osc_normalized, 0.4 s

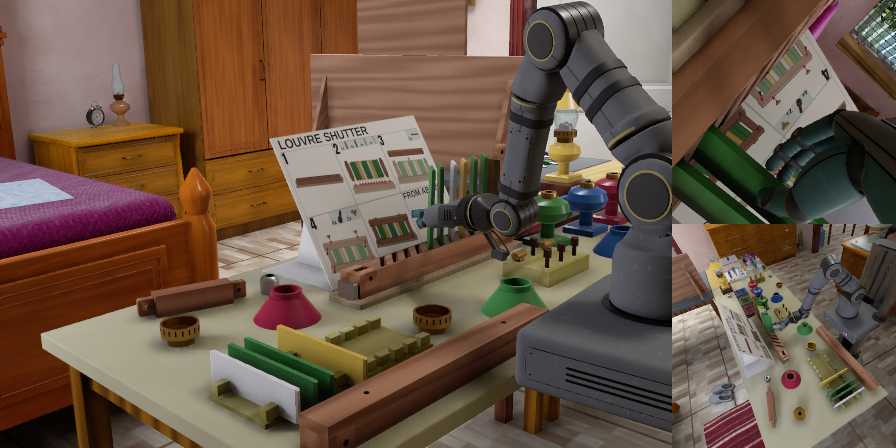R 543 -170 123, 68 -71 -16, 72 69 -1, 14, tips 13 26 105, 20 53 106, 6 53 106. Base. Camera -262 1008 479, 64 -72 -25, -75 -66 -3

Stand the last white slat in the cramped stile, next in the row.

[-0.067, 0.395, 0.004, 0.102, 0.222, 0.070, 0.65, 0.000, 0.000, 0.000, 0.000, 0.000, 0.000, 0.000, 0.000, 0.000, 0.000, 0.000, 0.000]
